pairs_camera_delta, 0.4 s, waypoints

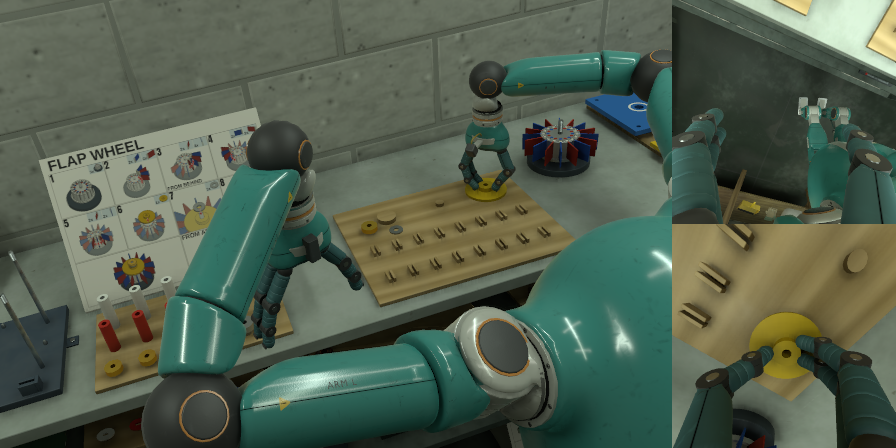R 322 -88 1363, 13 81 57, -83 -23 51, 24, tips 0 -20 145, 12 21 146, -12 22 146. L -34 110 851, 13 81 57, 81 -42 41, 126, tips 0 75 145, 12 -74 147, -12 -74 147. Base. Camera 777, -13 -81 -57

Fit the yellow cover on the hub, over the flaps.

R: position x=+0 y=-2 z=-1 grip=-17 thumb thumb_x=+0 thumb_y=+15 thumb_z=-5 index index_x=+0 index_y=-14 index_z=-5 middle middle_x=+0 middle_y=-13 middle_z=-4 | L: position x=+0 y=+0 z=+0 | base forward=+0 left=+0 turn_left=+0.0
